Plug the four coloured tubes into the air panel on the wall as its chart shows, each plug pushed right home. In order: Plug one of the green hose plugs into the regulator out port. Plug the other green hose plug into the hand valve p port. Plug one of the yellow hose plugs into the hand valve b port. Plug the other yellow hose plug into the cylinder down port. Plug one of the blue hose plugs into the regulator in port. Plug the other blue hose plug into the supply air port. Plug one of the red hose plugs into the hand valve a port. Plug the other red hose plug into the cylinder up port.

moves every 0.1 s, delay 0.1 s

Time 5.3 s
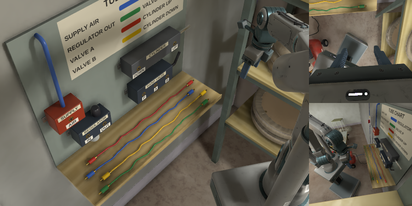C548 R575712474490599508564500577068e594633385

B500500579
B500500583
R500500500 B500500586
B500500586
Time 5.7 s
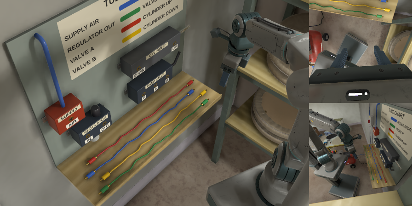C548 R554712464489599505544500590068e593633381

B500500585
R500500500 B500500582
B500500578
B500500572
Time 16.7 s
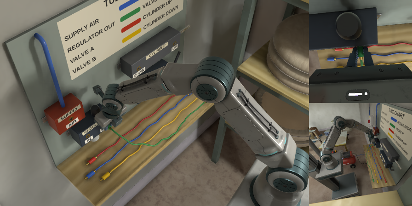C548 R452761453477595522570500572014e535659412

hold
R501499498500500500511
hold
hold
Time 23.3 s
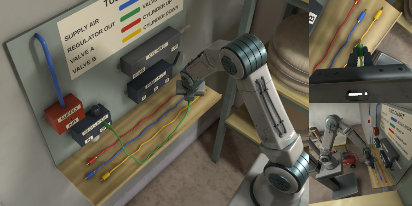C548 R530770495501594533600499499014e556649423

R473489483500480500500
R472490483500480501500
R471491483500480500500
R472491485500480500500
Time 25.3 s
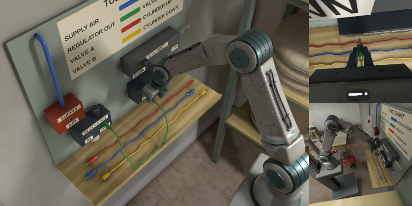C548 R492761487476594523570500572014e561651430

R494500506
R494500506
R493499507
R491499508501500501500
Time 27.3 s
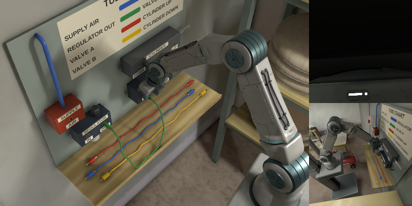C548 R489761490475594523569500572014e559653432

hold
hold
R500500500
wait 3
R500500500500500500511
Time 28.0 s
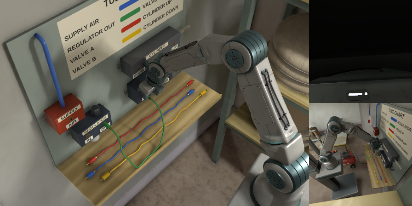C548 R489761490475594523569500572014e559653432

hold
hold
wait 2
R506494498500503500500
R514484494500508500500
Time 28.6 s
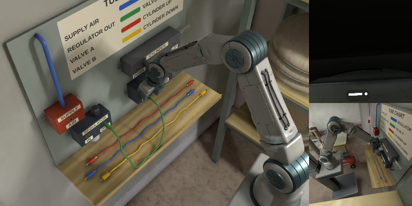C548 R489761490476594523569500572025e559653432

R521481495500514500500
R526486500499518500500
R529495508499520499500
R530500512500521500500
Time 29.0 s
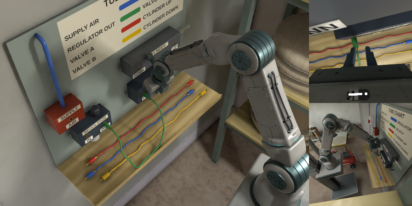C548 R498755490481594527583501556025e562647425

R529505512500521500500
R528508514500520500500
R528511516500520499500
R527512516500521499500
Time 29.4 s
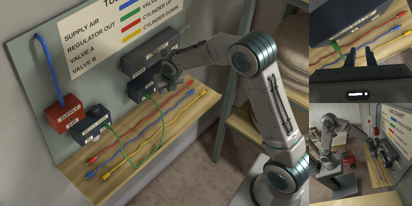C548 R510757495489594531595501530025e560648424

R527513516500521500500
R527514516500521500500
R527515517500520500500
R526516517500520500500
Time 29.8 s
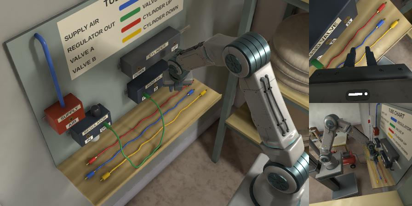C548 R521762502499594533600500501025e556651426

R526517518500521500500
R527517518500521500500
R526517517500521500500
R526516517500520500500
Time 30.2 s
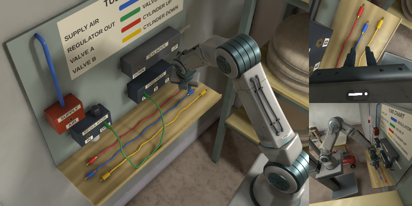C548 R532769509509595531596501471025e552656431

R526517518500520499500
R527517519500520499500
R526518517500521500500
R525517517500520500500
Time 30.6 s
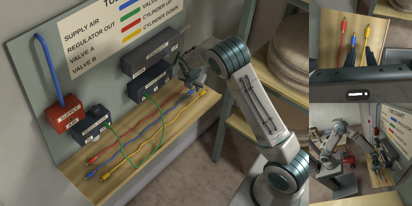C548 R542777516518595527584500445025e549663438

R522515515500517500500
R517512512500513500500
R511507507501509500500
hold
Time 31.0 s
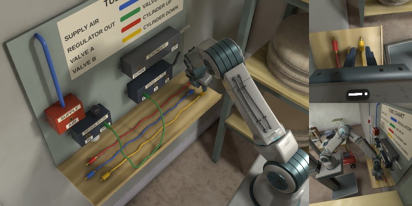C548 R551782522523595522569500428025e547669444

R501500500
hold
hold
R499504499499497500500
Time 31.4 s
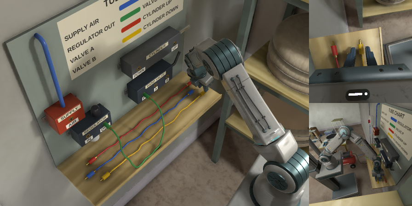C548 R551783522524594522568500426025e547669443

R499510498499493500500
R500515499499492500500
R501515500
R500513500
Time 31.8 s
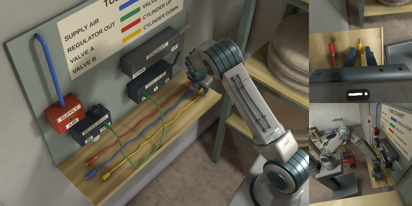C548 R551787522522595523573499432025e548671445

R499511500
R500508500
R500506500
hold
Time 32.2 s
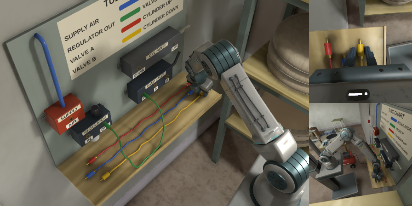C548 R551791522522595523573499432025e547673447

hold
R500501500500500500475
hold
hold
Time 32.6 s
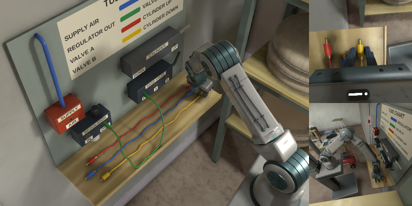C548 R551791522522595523573500432015e547673447

hold
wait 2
R499494499500495500500
R498486498500489500500
R495480496500485500500
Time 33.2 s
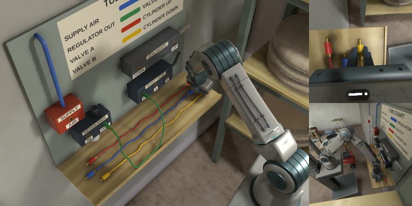C548 R551789522520595525578500438014e548671446

R492479493500482500500
R489481492500481500500
R489482492500480500500
R488484492499480500500
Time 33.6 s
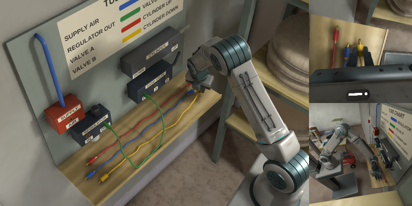C548 R547781519513595530592500460014e554662441

R487486491499480500500
R487486491500481500500
R486486490500481500500
R486486491500480500500
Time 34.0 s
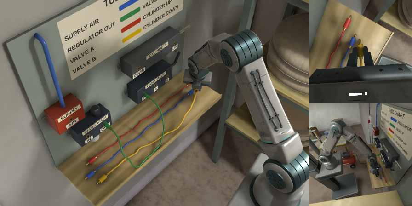C548 R541775515505595532599500487014e560656438

R486487491499480500500
R486488492500480500500e520490499
R486488491500481500500
R486488492500481500500
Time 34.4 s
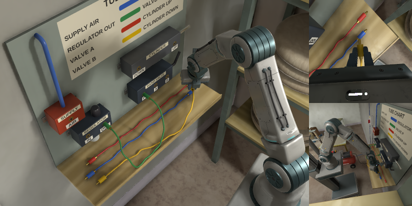C548 R536770511496595532599499515014e567652437

R485488492499480500500
R484489493499480500500
R484489494499480501500
R483490495500481501500
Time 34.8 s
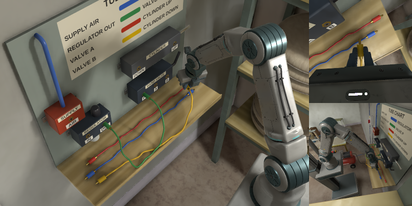C548 R529765508487595529591500542014e573650437

R484490496500481500500
R483491498500481500500
R483493502500482500500
R485496505500485500500
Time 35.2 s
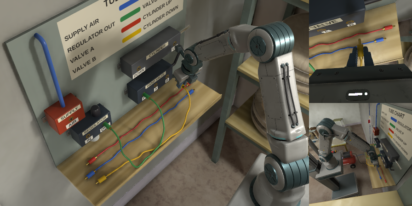C548 R522761508480595525576500565014e578651440

R487498507500489500500
R492499505500494500500
hold
hold
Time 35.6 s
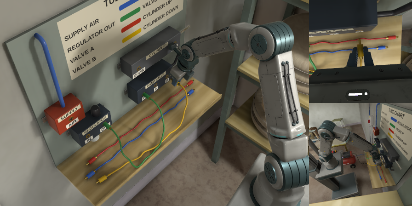C548 R519761510477595522569500572014e579653443

hold
R498500503500499501500
R495500506
R493500507
R492500507
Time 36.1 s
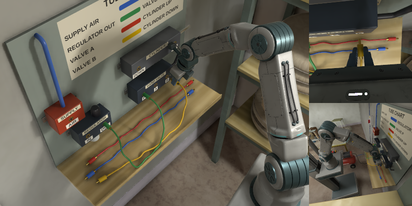C548 R518761511476595522569500573014e578654444

R493500506
R494501506
R494500506
R493499506501500501500
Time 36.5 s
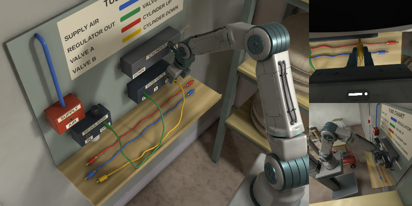C548 R515761514476595522569500573014e577656446

R490500508
R490499508502500502500
R489499508
R489499508502499502500
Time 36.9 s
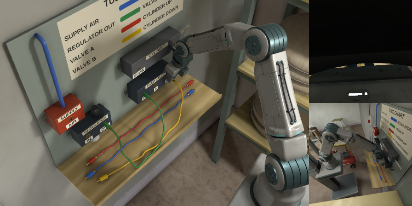C548 R513761516476594523569500572014e575657447

R490499507502499502500
hold
R489499507
hold
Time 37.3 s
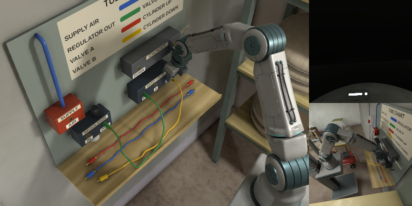C548 R513761516477595522569500572015e575658448

hold
hold
R494500503502499502500
R497500501501499501500
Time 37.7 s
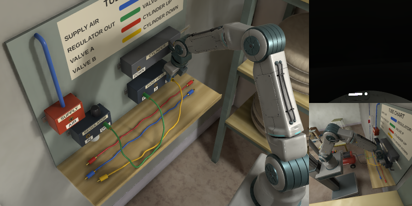C548 R513761516477595522569500572014e575658447

R500500500
R502500498500499501500
hold
hold
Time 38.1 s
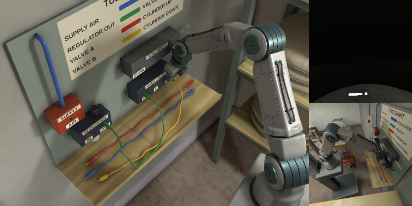C548 R513761516476594523569500573014e576657447

R500499499500500500500 B500500500
hold
hold
hold
R500500500
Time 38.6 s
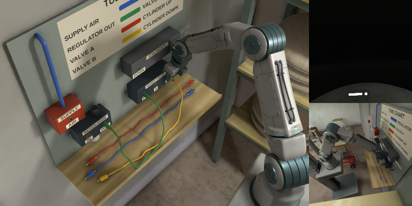C548 R513761516476594523569500573014e575657447

hold
hold
hold
R500500500500500500511
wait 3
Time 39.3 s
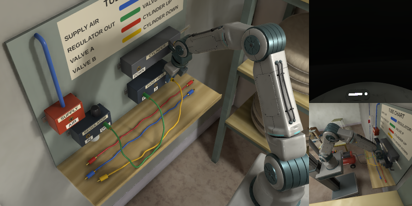C548 R513761516476594523569500573025e576657447

hold
R503493494499498500500
R508482486499496499500
R507477472500492499500
R501480458500488500500
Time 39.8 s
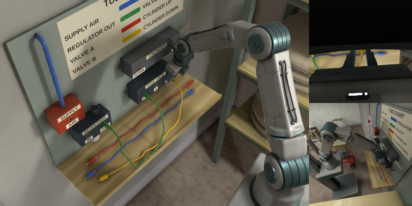C548 R515755511475595521564500577025e579652443

R493487449500486500500
R488493447499485500500
R484498446499484500500
R482502446499484500500
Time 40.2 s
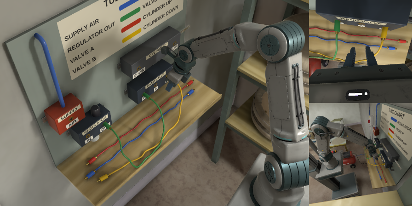C548 R511752489471595515547500588025e582646433

R480503446500484499500
R478504447500484500500
R476505449500483500500
R475505451500483500500
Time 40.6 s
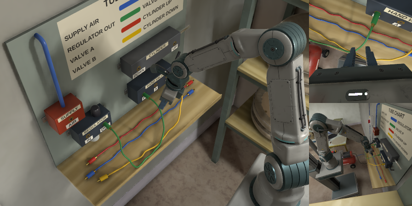C548 R502753468469595508525500597025e580643428

R471505452500483500500
R470506453499483500500
R468507455499483499500
R467508456500483499500
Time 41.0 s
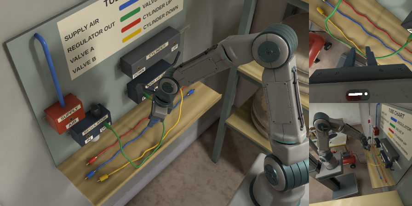C548 R490756449468595501501500600025e573644427

R464510456500482500500e476512507
R464511458500482500500e473515510
R463515463500483500500
R462520465500482500500
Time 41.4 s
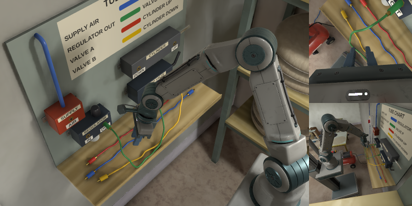C548 R475760431470595493477500597025e562650430

R462526469500482500500
R463530474499483500500
R464533478499483500500
R466534481500484500500
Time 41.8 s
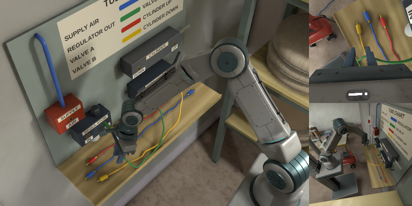C548 R459772420473595485453501588025e545663435

R470530484500486501500
R477524488500489501500
R486515493500493500500
R494506498
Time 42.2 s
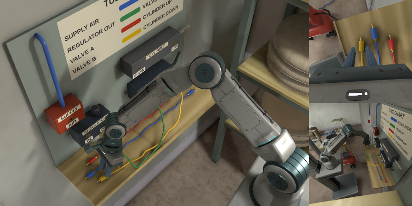C548 R449783415476595481439501580025e535675437

hold
hold
R501501500500501501500
R500505500500505501500
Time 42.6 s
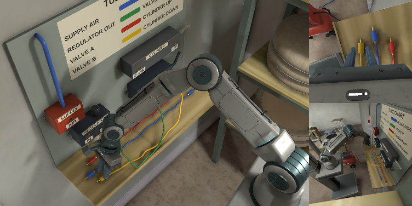C548 R449783415476595481439500580025e534676437

R500509501500508501500
R500512501500506500500
R500513501
R500512500
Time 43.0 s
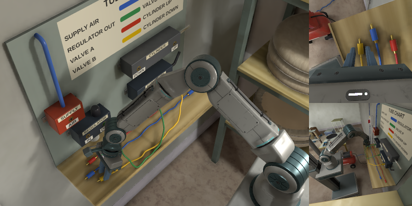C548 R449787415474595483446500584025e533676436

R500510500
R500507500
R500504501
R500502501
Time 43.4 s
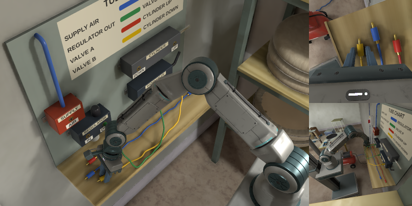C548 R449791415474595483446500584025e531678436

hold
R501501500500500500475
hold
hold
R500501500
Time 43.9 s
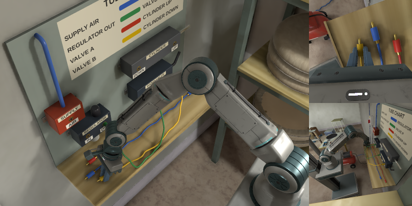C548 R449791415474595483445500584014e531678436

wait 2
R504487498500503500500
R510475496500506500500
R525470490500509500500
R540477485500511500500
